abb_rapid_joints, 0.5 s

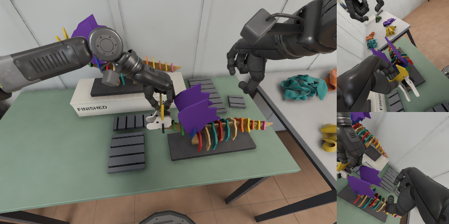R joints 111 64 -70 135 85 -94 66, 356 -214 1169, 6 0 -100, 100 7 6, 18, tips 17 24 106, 17 70 108, 6 44 74, -10 40 66, -21 39 59. L joints 96 28 -87 97 114 -58 -26, 410 -36 1052, -6 -6 -100, 3 100 -6, 6, tips 15 -37 124, 23 -58 125, 5 -58 126, -10 -43 56, -22 -42 51. Torso joints 312. Base. Head -8 47. Camera 84 -12 1400, 65 -9 -75, -14 -99 0
T_ROB_R: MoveAbsJ [111.1,64.3,-70.4,135.4,84.9,-94.2,65.9], vmax, fine, tool0;
T_ROB_R: g_MoveTo 18.4;
T_ROB_R: Set_thumb [17.1,23.7,106.4];
T_ROB_R: Set_index [16.8,70.3,107.9];
T_ROB_R: Set_middle [6.5,43.9,74.1];
T_ROB_R: Set_ring [-9.8,40.4,66.0];
T_ROB_R: Set_little [-20.9,39.5,59.5];
T_ROB_L: MoveAbsJ [95.6,27.5,-86.8,97.1,114.0,-58.4,-25.8], vmax, fine, tool0;
T_ROB_L: g_MoveTo 5.6;
T_ROB_L: Set_thumb [14.6,-36.9,124.3];
T_ROB_L: Set_index [23.0,-57.5,125.5];
T_ROB_L: Set_middle [5.1,-57.5,125.7];
T_ROB_L: Set_ring [-10.1,-42.7,55.6];
T_ROB_L: Set_little [-22.1,-41.9,50.7];
Set_torso [311.6];
Set_base [0.0,0.0,0.0];
Set_head [-7.9,47.3];

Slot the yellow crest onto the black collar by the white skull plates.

T_ROB_R: MoveAbsJ [111.2,64.3,-70.4,135.4,85.0,-94.3,65.9], vmax, fine, tool0;
T_ROB_R: g_MoveTo 18.9;
T_ROB_R: Set_thumb [17.2,23.7,106.4];
T_ROB_R: Set_index [16.6,70.3,107.8];
T_ROB_R: Set_middle [6.5,43.9,74.2];
T_ROB_R: Set_little [-20.6,39.5,59.6];
T_ROB_L: MoveAbsJ [94.7,24.3,-85.6,90.3,122.0,-66.0,-24.9], vmax, fine, tool0;
T_ROB_L: g_MoveTo 12.0;
T_ROB_L: Set_thumb [15.5,-33.0,124.2];
T_ROB_L: Set_index [23.1,-59.9,125.5];
T_ROB_L: Set_middle [6.1,-60.3,125.6];
T_ROB_L: Set_ring [-10.1,-40.6,63.1];
T_ROB_L: Set_little [-21.1,-39.7,57.1];
Set_base [0.1,0.1,0.0];
Set_head [-8.0,47.4];
